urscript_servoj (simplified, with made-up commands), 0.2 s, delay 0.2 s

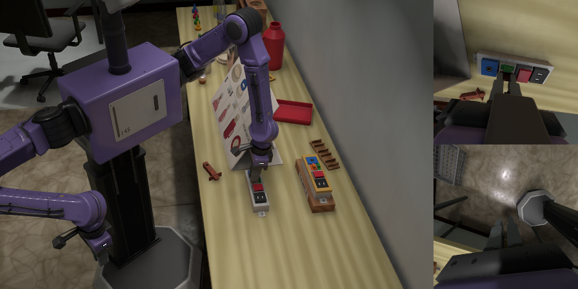R joints 107 89 65 134 53 102 104, 359 -320 142, 0 -1 -100, -100 0 0, 13. L joints 141 9 -4 125 7 -22 50, 379 268 69, -6 -9 -99, 81 -58 0, 14. Torso joints 824. Base. Camera 1088 -559 1185, -55 50 -67, 68 74 0
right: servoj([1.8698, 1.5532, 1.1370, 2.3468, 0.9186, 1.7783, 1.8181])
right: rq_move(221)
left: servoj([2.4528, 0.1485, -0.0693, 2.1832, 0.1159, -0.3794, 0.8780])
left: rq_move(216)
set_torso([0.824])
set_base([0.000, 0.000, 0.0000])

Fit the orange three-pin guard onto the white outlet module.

right: servoj([1.8693, 1.5479, 1.1368, 2.3427, 0.9208, 1.7770, 1.8196])
left: servoj([2.3887, 0.1553, -0.0624, 2.1553, 0.1069, -0.3394, 0.8629])
left: rq_move(255)
set_base([0.000, 0.000, -0.0001])
